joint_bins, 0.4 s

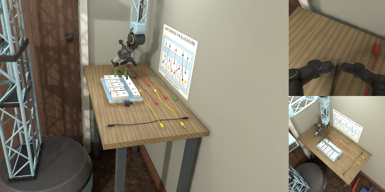R joints -8 84 2 98 73 36 -92, 510 244 51, -27 55 -79, 89 45 0, 14, tips 0 -20 158, 30 125 157, 0 17 160, -30 121 160. Torso joints 900. Camera 265 -1342 616, 24 86 -44, 97 -23 8

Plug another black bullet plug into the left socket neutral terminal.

150 145 136 133 188 140 60 23 128 128 128 128 128 128 128 128 128 128 127 129 127
